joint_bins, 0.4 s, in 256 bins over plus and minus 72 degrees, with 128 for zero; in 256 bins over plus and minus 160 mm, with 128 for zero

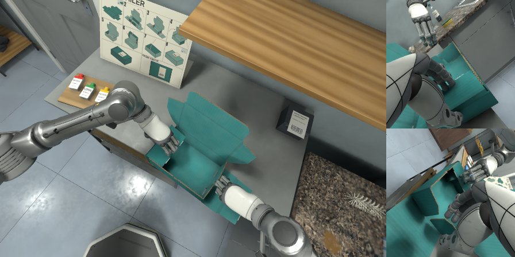R joints 93 89 -125 114 -25 11 70, 563 -306 111, 42 -6 -91, 18 98 2, 32, tips 14 26 134, 25 74 135, 7 75 135, -11 74 131. L joints 60 25 -43 83 95 -78 -51, 639 -31 80, -4 -14 -99, 29 94 -15, 51, tips 13 -17 134, 25 -84 135, 7 -84 135, -11 -85 131. Torso joints 771. Base. Camera 452 -132 738, 41 2 -91, 31 -94 12

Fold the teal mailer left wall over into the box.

76 147 171 145 193 126 68 121 128 125 128 128 131 128 128 132 128 128 133 128 128 128 128 127 128 128 127 91 128 128 128 128 128 128 127 129 129 128 128 128 128 128 128 128
